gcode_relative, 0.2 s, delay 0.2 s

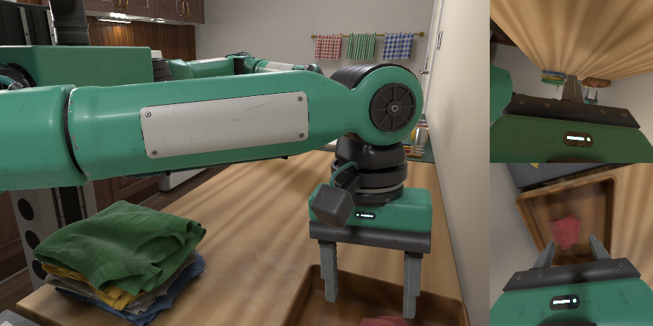R 762 -245 98, 11 0 -99, -99 0 -11, 68. L 500 318 134, 0 -77 -64, 100 1 0, 0. Base. Camera 773 -576 352, -41 85 -32, 90 43 -1

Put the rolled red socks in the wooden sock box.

T1 G91 G1 X-9.4 Y-4.0 Z13.1 A0.0 B0.0 C0.0 S75.4
T2 G91 G1 X0.0 Y0.0 Z0.0 A0.0 B0.0 C0.0 S0.3
